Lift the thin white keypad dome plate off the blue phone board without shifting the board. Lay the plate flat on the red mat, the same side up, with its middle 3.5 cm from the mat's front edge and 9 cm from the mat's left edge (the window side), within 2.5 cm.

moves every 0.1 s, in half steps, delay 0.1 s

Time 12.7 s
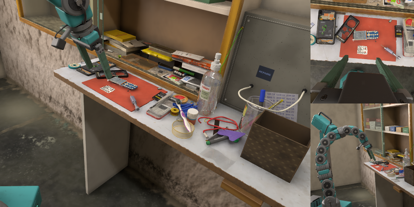C531 R466582430525592530577500436080e405523368

hold
hold
hold
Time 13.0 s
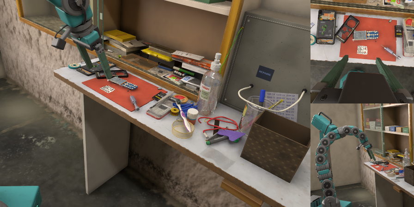C531 R466582430525592530577500436080e405523368

done
